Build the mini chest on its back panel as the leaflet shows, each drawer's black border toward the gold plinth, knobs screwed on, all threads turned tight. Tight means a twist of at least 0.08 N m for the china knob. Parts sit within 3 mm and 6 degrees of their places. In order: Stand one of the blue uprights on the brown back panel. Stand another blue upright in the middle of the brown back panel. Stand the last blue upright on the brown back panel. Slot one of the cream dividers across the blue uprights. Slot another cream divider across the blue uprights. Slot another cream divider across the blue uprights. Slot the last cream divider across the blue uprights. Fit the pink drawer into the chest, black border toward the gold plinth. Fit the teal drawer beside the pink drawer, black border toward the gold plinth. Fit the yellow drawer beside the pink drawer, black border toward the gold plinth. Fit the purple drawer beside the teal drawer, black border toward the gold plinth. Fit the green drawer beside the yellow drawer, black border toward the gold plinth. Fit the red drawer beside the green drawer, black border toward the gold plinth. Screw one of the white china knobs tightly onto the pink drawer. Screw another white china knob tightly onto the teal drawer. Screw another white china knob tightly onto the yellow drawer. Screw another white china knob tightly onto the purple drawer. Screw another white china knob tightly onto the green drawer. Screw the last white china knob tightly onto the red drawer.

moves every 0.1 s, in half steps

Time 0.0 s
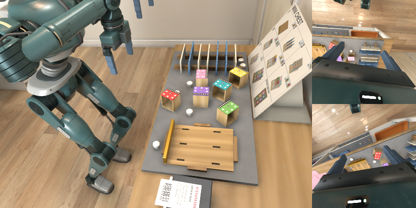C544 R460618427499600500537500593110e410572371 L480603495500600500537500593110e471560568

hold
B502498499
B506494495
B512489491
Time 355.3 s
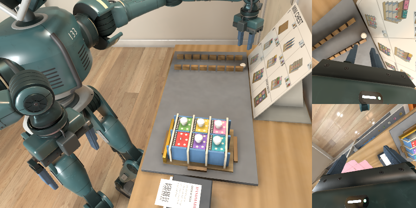C544 R442618327499600500560500580110e376575293 L580648482499600499561500421037e508590501

L509534511500482498500
L504560503
L502574500
L500576500
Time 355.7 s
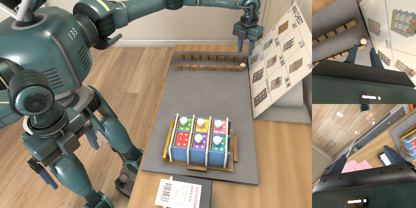C544 R442618327499600500560500580110e376575293 L581657483500600499567500426037e509593499

L500560500
L500536500
L500516500
L500506500
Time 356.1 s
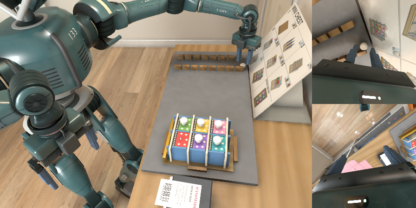C544 R442618327499600500560500580110e376575293 L581668484500600499567500426037e510596498

hold
hold
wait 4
L500504500
L500510500
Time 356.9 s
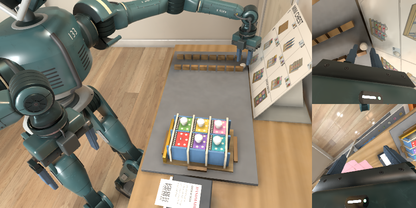C544 R442618327499600500560500580110e376575293 L581668484500600499567499426037e510596498

L498520500
L498526500
L500524500
L502514500
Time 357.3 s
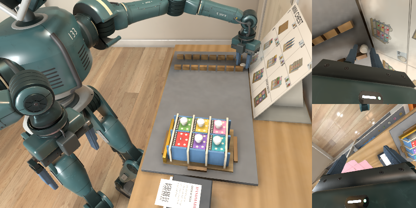C544 R442618327499600500560500580110e376575293 L581673484500600499567500426037e510598497

L500506502
hold
hold
L500500500500500500479
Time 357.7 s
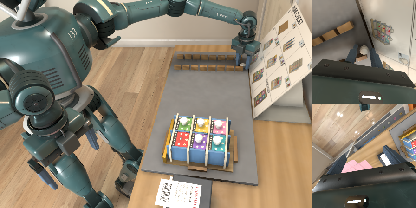C544 R442618327499600500560500580110e376575293 L581674484500600499567500426037e510598496

hold
hold
hold
hold
hold
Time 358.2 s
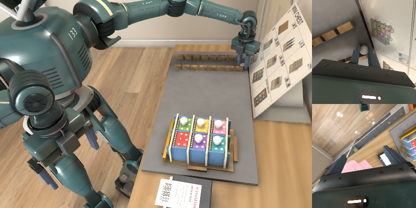C544 R442618327499600500560500580110e376575293 L581674484500600499567500426024e510598496

L500490500
L500474500500500500490
L500444500
L500418500
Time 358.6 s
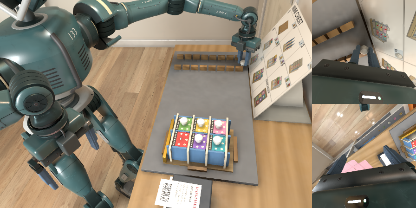C544 R442618327499600500560500580110e376575293 L581668484500600499567499426023e509596498

Re500500500 L500402500e493464511
L498402500
L496420499
L493446493
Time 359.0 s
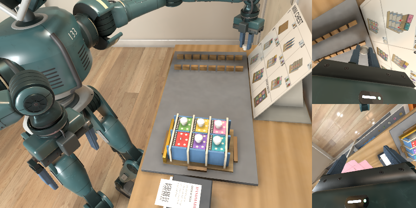C544 R442618327499600500560500580110e376575293 L581648483500600499567499426023e508590501

L483472474500498502500
L466492452502496502500
L448500426500494500500
L436500407500492500500
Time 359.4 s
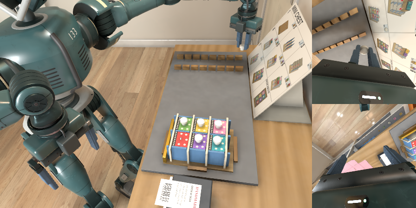C544 R442618327499600500560500580110e376575293 L575644476500600500569500427023e506589504

L429500400500492502500
L427500398498492502500
L427502398498492502500
L426502396498492502500e513488478
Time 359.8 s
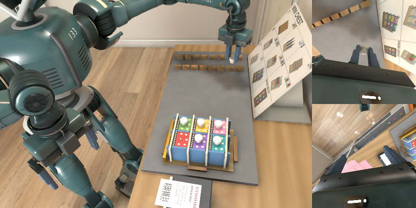C544 R442618327499600500560500580110e376575293 L558644452501600500574500432023e506589504

L426500394498492502500e520490469
L426500396500492502500e525492459
L427502398500492502500e528494450
L428500396498492500500e527492446
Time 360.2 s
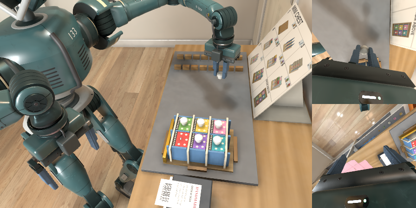C544 R442618327499600500560500580110e376574293 L543644429500600501578500437023e511587496

L428500396498492500500e528490436
L427500398500492502500e529488424
L427500398500492502500
L429500398500492500500
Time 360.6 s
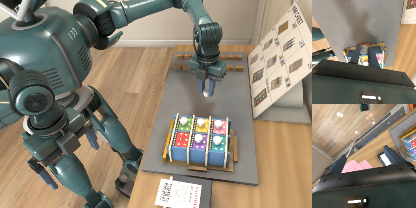C544 R442618327499600500560500580110e376575293 L527644406500600501581501442023e517585480

L429500398500492500500
L429500398498492500500
L429500402498492502500e504492401
L434500410500492502500e496488404
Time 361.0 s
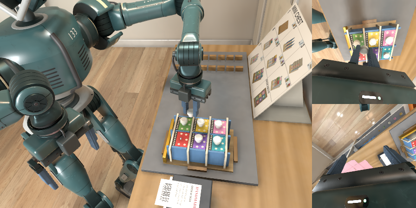C544 R442618327499600500560500580110e376574293 L512644384500600501585501447023e519584458

L451502432500494500500
L468508454
L485526478498498500500
L495542493
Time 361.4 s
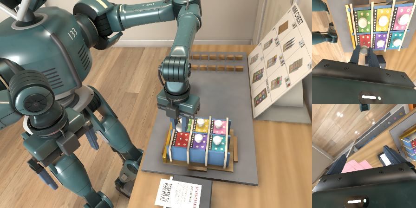C544 R442618327499600500560500580110e376575293 L504646373500600501586501449023e518584445

L500540500
L500526500
L500512500
hold
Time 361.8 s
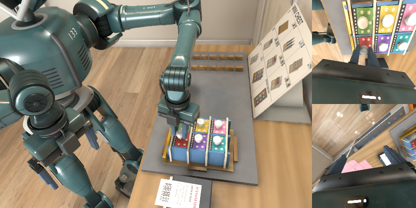C544 R442618327499600500560500580110e376575293 L504653373499600500587501450023e518587445

hold
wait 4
L502502500
hold
L500504500
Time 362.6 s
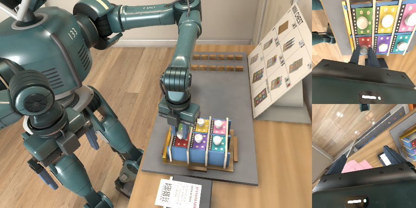C544 R442618327499600500560500580110e376575293 L504653373500600500587501450023e518587445

L500506500
L500508500
L500510500
L500508500
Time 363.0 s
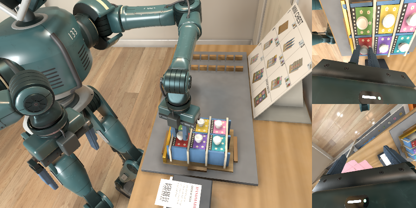C544 R442618327499600500560500580110e376575293 L504655373500600500587500450023e518588445

L500504500500508500500
L500504500500550500500
L500504500500594500500
L500504502500614500500
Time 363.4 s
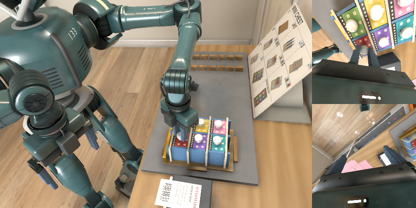C544 R442618327499600500560500580110e376575293 L504655373500600500555500416023e518588445

L500504502500618500500
L500504500500618500500e500498500
L500504500500618500500
L500504500500620500500
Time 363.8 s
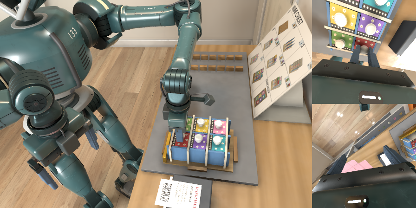C544 R442618327499600500560500580110e376574293 L504655373499600500481500402023e518588445

L500504500500620498500
L500504500500618498500
L500504500500618500500
L502504500500620500500
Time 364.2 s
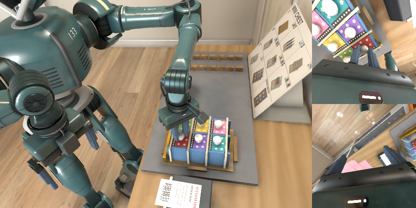C544 R442618327499600500560500580110e376574293 L504655373499600500407499463023e518590445

L500504500500620498500e500498502
L500504500498618498500
L500504498498618500500
L500504498500620500500
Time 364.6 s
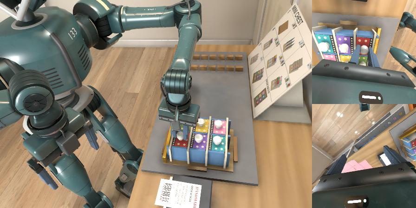C544 R442618327499600500560500580110e376575293 L504655373499600501412499548023e518590445

L500504498500620498500
L500504500498618500500e500500502
L500504500498618500500
L500504500498620500500
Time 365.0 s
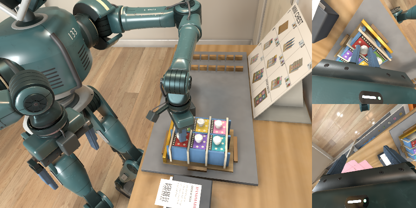C544 R442618327499600500560500580110e376575293 L504655373500600501482499598023e518590445

L500504498498620500500
L500504498498618500500e500498502
L500504498498618500500
L500504500498620500500
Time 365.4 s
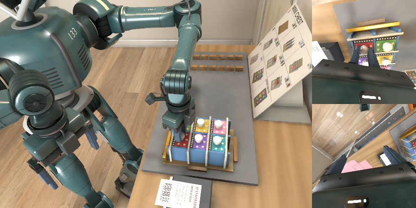C544 R442618327499600500560500580110e376575293 L504655373500600501556499583023e518590445

L500504500498620500500
L500504500498618500500
L500504500500610500500
L500504500500570502500
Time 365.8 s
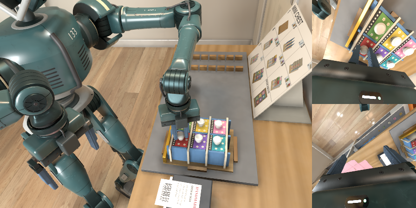C544 R442618327499600500560500580110e376575293 L504655373500600500600500505023e518591445

L500504500500526502500
hold
hold
L498504500500502500510
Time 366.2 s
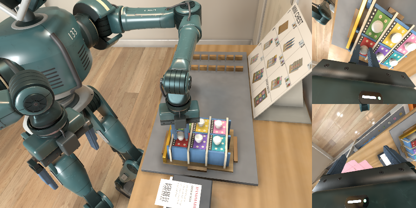C544 R442618327499600500560500580110e376575293 L504655373500600501600500500023e518591445

L498504500500500500508
hold
hold
L500500500500492502500
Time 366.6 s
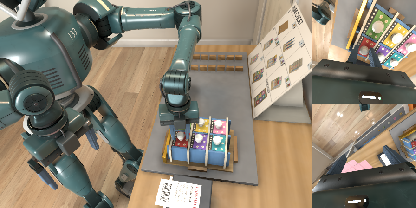C544 R442618327499600500560500580110e376575293 L504656373500600501600500501031e518591445

L500500500500452502500e500494502
L500500500500408500500
L500498500500386500500
L500500500500382500500
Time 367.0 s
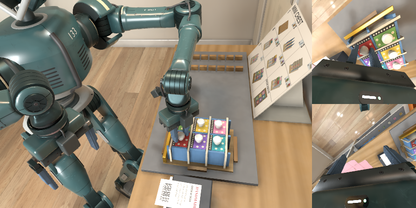C544 R442618327499600500560500580110e376574293 L504656373499600500577500564031e518590445

L500500500500382500500
L500500500500382500500e500496500
L500500500500382500500
L500500500500382500500
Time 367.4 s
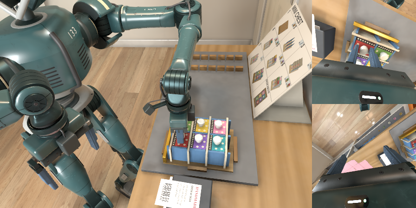C544 R442618327499600500560500580110e376574293 L504656373500600500499500600031e518590445

L500500500500382502500
L500500500500382502500e500496502
L500500500500382500500
L500500498500382500500
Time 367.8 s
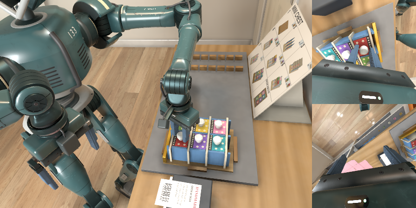C544 R442618327499600500560500580110e376574293 L504656373500600500422500562031e518590445

L500500500500382500500
L500500500500382500500
L500500500500382500500e500494500
L500500500500382502500
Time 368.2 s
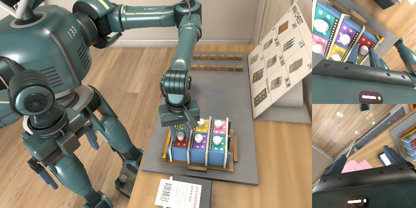C544 R442618327499600500560500580110e376574293 L504656373500600500402500478031e518590445

L500498500500382502500
L500500500502382500500
L500500500502382500500e498494498
L500500500500382500500
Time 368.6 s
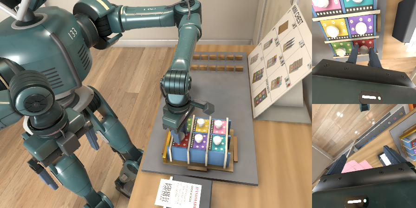C544 R442618327499600500560500580110e376575293 L504656373500600500446500416031e518589445

L500498500500382500500
L500498500500382500500
L500502500500382502500
L500500500500390502485
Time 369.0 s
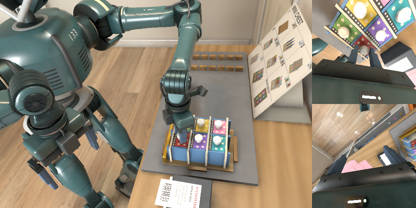C544 R442618327499600500560500580110e376575293 L504656373499600500541500409031e518589445

L500500500500432500500
L500500500500476500500
hold
L500500500500508500500
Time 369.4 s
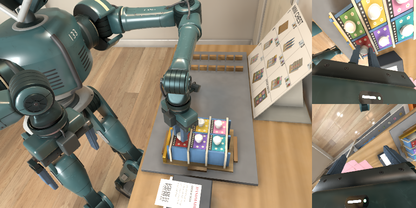C544 R442618327499600500560500580110e376575293 L504656373499600500558500419024e518589445

L500500500500550500500e500494498
L500500500500594500490
L500500500500614498500
L500502500500618498500
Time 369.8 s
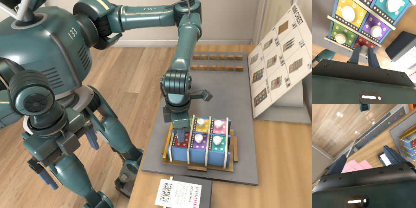C544 R442618327499600500560500580110e376574293 L504656373500600500493500400023e518589445

L500500500500618500500
L500500500500618500500
L500502500498618500500e500498500
L500500500498618500500
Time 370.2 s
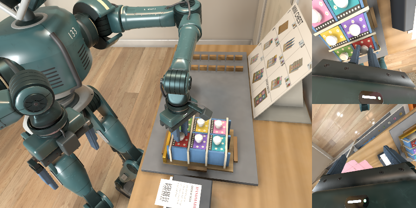C544 R442618327499600500560500580110e376574293 L504656373499600501418500442023e518589445

L500500500498618500500
L500502500498618500500
L500502498498618500500
L500502498498618500500
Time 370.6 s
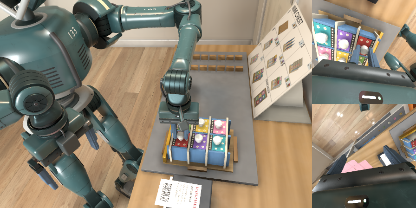C544 R442618327499600500560500580110e376574293 L504656373500600501404499527024e518590445

L500502498498618500500e500498502
L500502500498618500500
L500502500500618500500
L500502500500618500500
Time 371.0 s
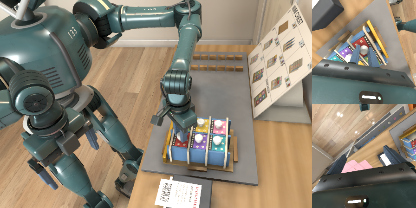C544 R442618327499600500560500580110e376574293 L504656373500600501450499587023e518590445

L500502500500618500500
L500502500498620500500
Re498500500 L500502500498618500500e500496500
L500502500500618500500
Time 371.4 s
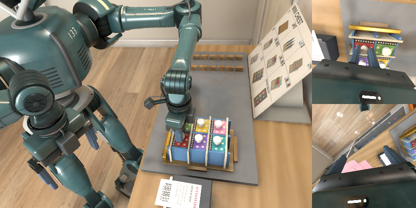C544 R442618327499600500560500580110e376574293 L504656373500600500536500593023e518590445

L500502500500618500500
L500502500500618500500
L500502500498618500500
L500502500498610500510
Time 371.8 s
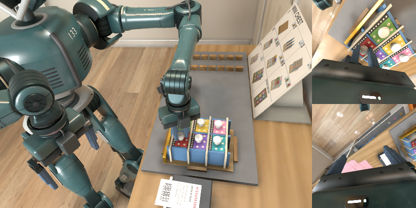C544 R442618327499600500560500580110e376574293 L504656373500600500598500520024e518590445

L500502500500568500508
L500500500500526500500
hold
L500498500500492500500
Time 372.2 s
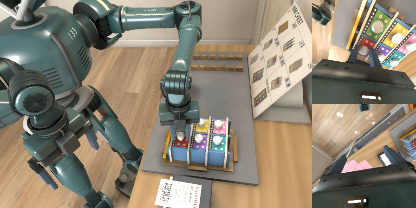C544 R442618327499600500560500580110e376574293 L504656373500600500600500500031e518591445

L500500500500448500500
L500500500500404500500e500496502
L500500500500386500500
L500500500500384500500
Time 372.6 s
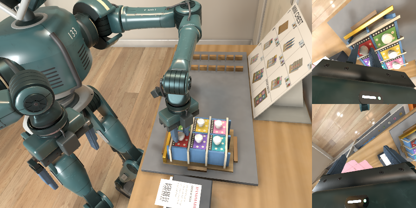C544 R442618327499600500560500580110e376574293 L504656373500600500584500555031e518590445

L500500500500382502500e500498502
L500500500500382502500
L500500500500382500500
L500500500500382500500
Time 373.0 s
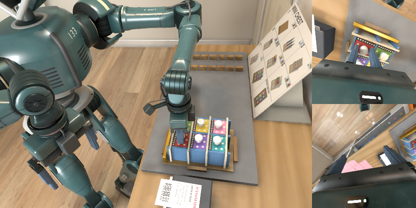C544 R442618327499600500560500580110e376574293 L504656373500600500499500600031e518590445

L500500500500382500500e500496500
L500500500500382500500
L500500498500382500500
L500502500500382502500
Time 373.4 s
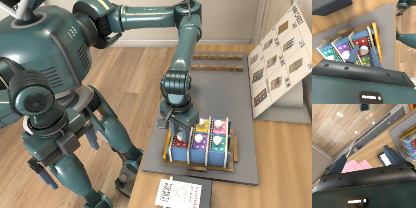C544 R442618327499600500560500580110e376574293 L504656373500600500422500562031e518590445

L500500500500382502500e500496502
L500500500500382500500
L500498500500382500500
L500500500502382500500
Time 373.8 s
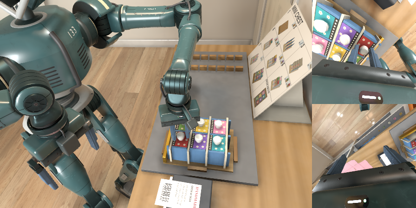C544 R442618327499600500560500580110e376574293 L504656373500600500402500478031e518590445

L500500500502382500500e500496500
Re502510500 L500500500500382500500
L500500500500382500500e501496504
L500500500500382502500
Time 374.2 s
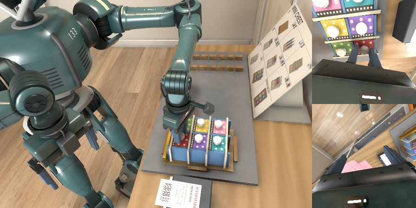C544 R442618327499600501560500580110e376575293 L504656373500600500456500410031e518590445

L500500500500382500500
L500502500500382500500
L500500500500382500500e500496500
L500500500500390502485
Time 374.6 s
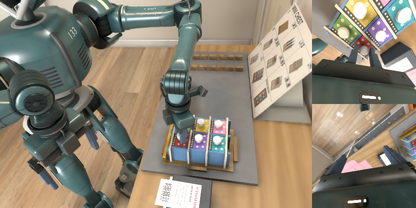C544 R442618327499600500560500580110e376575293 L504656373500600500541500409031e518589445

L500500500502432502500
L500500500502476500500
hold
hold
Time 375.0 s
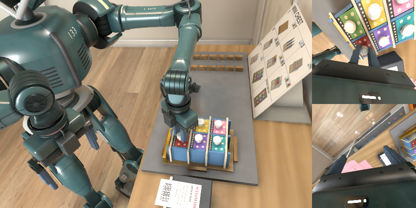C544 R442618327499600500560500580110e376574293 L504656373500600501559501419024e518589445

hold
L500500500500550500490
L500500500498598500500
L500500500498616500500
